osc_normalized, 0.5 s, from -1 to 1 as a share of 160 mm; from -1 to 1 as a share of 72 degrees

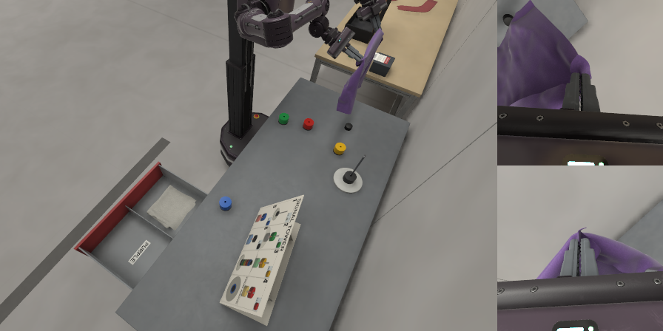R 541 -114 1258, 95 1 -32, -22 -71 -67, 2. L 542 137 1254, 64 0 -77, 54 71 45, 2. Base. Camera 658 -1172 1937, -27 46 -85, 84 54 3

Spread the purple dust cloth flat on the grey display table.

[0.000, -0.075, -0.002, 0.000, 0.000, 0.000, 0.93, 0.000, 0.077, 0.000, 0.000, 0.000, 0.000, 0.93, 0.000, 0.000, 0.000]
